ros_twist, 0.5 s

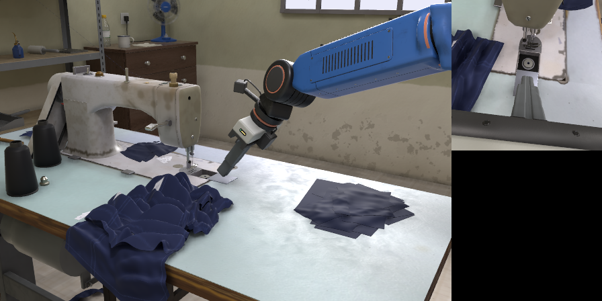R 36 -896 786, -1 -60 -80, -100 1 1, 0. Camera 888 -320 1165, -79 -53 -31, -56 83 0

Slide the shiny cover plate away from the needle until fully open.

twist: {linear: {x: 0.000, y: 0.064, z: 0.166}, angular: {x: 0.00, y: 0.00, z: 0.00}}
gripper: {position: 0.086}
